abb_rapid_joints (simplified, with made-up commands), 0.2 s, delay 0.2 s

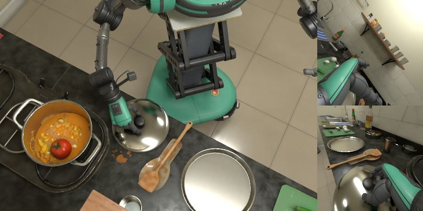R joints -23 27 36 126 64 -70 9, 368 -358 866, 8 46 -88, 98 -17 0, 34, tips 15 13 124, 15 80 125, 6 44 67, -10 41 60, -22 40 54. L joints 41 31 -10 109 -93 48 -118, 545 84 1226, -3 -100 6, -100 3 -2, 96, tips 15 12 123, 21 -106 124, 4 -106 125, -13 -107 122, -28 -104 102. Torso joints 260. Camera 771 -392 1939, -38 10 -92, 27 96 0
T_ROB_R: MoveAbsJ [-23.3,26.9,36.4,125.7,63.7,-69.8,9.2], v10, fine, tool0;
T_ROB_R: g_MoveTo 34.4;
T_ROB_R: Set_thumb [14.8,12.7,124.1];
T_ROB_R: Set_index [15.4,80.4,125.3];
T_ROB_R: Set_middle [6.1,43.8,67.3];
T_ROB_R: Set_ring [-9.8,41.5,60.3];
T_ROB_R: Set_little [-21.6,40.3,54.2];
T_ROB_L: MoveAbsJ [40.8,31.1,-9.8,109.0,-93.3,48.1,-117.6], v10, fine, tool0;
T_ROB_L: g_MoveTo 96.0;
T_ROB_L: Set_thumb [15.0,12.0,123.1];
T_ROB_L: Set_index [21.1,-105.6,124.2];
T_ROB_L: Set_middle [4.0,-106.2,125.3];
T_ROB_L: Set_ring [-12.6,-106.9,121.5];
T_ROB_L: Set_little [-28.1,-104.4,102.2];
Set_torso [259.8];

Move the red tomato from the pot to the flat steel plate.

T_ROB_R: MoveAbsJ [-22.8,27.8,37.5,126.3,64.5,-71.1,10.2], v60, fine, tool0;
T_ROB_R: g_MoveTo 45.4;
T_ROB_R: Set_thumb [14.9,3.4,124.1];
T_ROB_R: Set_index [14.4,89.7,125.3];
T_ROB_R: Set_middle [6.1,43.8,73.3];
T_ROB_R: Set_ring [-9.8,40.8,64.5];
T_ROB_R: Set_little [-21.4,39.7,57.9];
